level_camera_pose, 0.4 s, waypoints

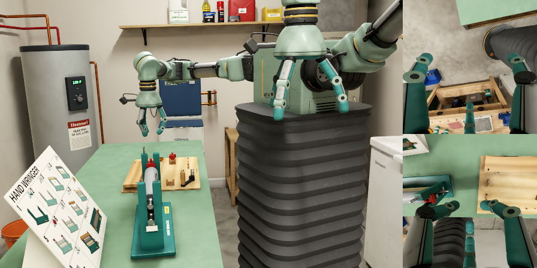R -196 285 1320, -1 100 0, 45 1 89, 46, tips 0 -31 146, 27 15 147, -27 16 147. L 181 113 702, 0 100 0, -38 0 93, 142, tips 0 82 147, 71 -41 147, -71 -41 147. Base. Camera 539, -1 22 97, 100 3 0
R451571580499600500545501589046t500500500i500500500m500500500 L545528425500600500462500593142t500500500i500500500m500500500 B500500500

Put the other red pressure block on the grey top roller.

R454584626499600500550501587046
